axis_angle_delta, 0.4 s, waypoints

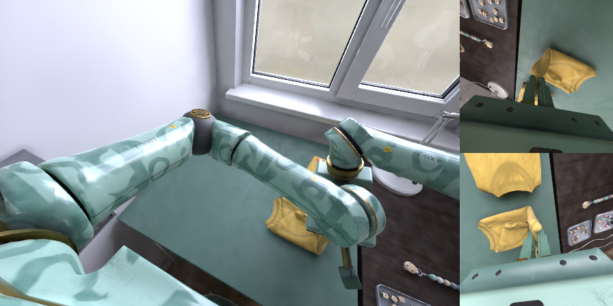R 487 -129 153, -1 -28 -96, 0 -96 28, 7. L 392 -129 154, 33 -27 -91, -1 96 -29, 7. Base. Camera 148 34 598, 61 29 -73, 43 -90 0

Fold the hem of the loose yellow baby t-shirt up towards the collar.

right position: 0.0 3.0 -1.6; rotation: 0.71 -0.59 0.40 0.1; gripper: 0.7
left position: -0.1 3.0 -1.6; rotation: 0.42 0.91 0.01 0.9; gripper: 0.7
